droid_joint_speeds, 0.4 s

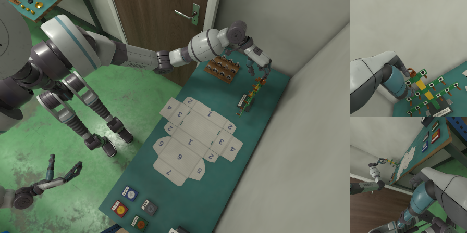R joints -6 80 -30 120 164 -46 -39, 236 -210 85, -56 83 -3, 81 53 -26, 119, tips 21 -14 152, 30 130 154, 6 130 155. L joints 37 41 47 90 48 -76 -25, 609 828 279, 38 8 -92, -90 -20 -38, 23, tips 21 -25 153, 23 -84 153, 8 -54 92. Torso joints 481. Base. Camera 739 138 1183, -26 22 -94, 67 75 0

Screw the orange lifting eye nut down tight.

[0.00, 0.00, 0.00, 0.00, 0.00, 0.00, 0.00, 0.00, 0.000, 0.000, 0.000, 0.000, 0.000, 0.000, 0.000, 0.000, 0.000, 0.04, 0.01, -0.06, -0.04, -0.02, 0.03, 0.01, 0.77, 0.000, 0.000, 0.000, -0.002, -0.012, 0.003, 0.000, 0.000, 0.000, 0.000, 0.000, 0.000, 0.000]
